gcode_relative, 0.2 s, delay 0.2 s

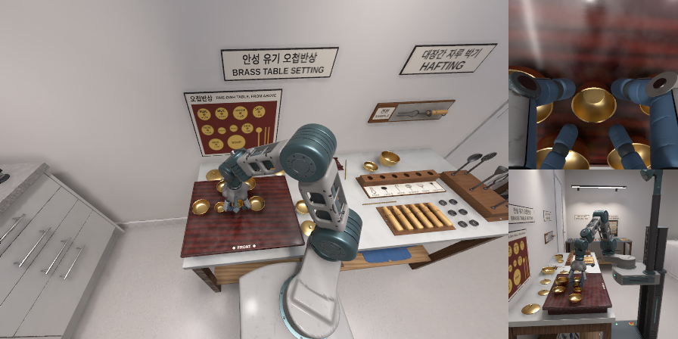R 460 193 111, 14 0 -99, 69 72 10, 62, tips 0 -41 158, 40 0 157, 0 41 157, -40 0 157. Base. Camera 20 156 782, 69 -6 -72, -9 -100 0

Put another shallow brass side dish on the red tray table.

G91 G1 X-0.5 Y-42.3 Z11.8 A1.4 B1.0 C0.0 S86.2
M100 (thumb) 0.0 -5.6 0.1
M100 (index) 5.6 0.0 0.1
M100 (middle) 0.0 5.8 0.0
M100 (ring) -5.8 0.0 0.1
